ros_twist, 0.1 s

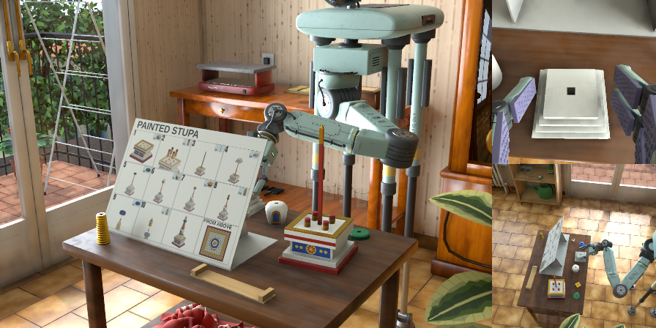R 730 -26 62, 76 5 -64, 7 -100 0, 80. Base. Camera 1982 911 606, -77 -57 -29, -59 81 -2

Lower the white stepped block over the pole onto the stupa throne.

twist: {linear: {x: -0.003, y: -0.008, z: -0.011}, angular: {x: 0.00, y: 0.00, z: 0.00}}
gripper: {position: 0.080}
cmd_vel: {linear: {x: 0.000, y: 0.000}, angular: {z: 0.00}}
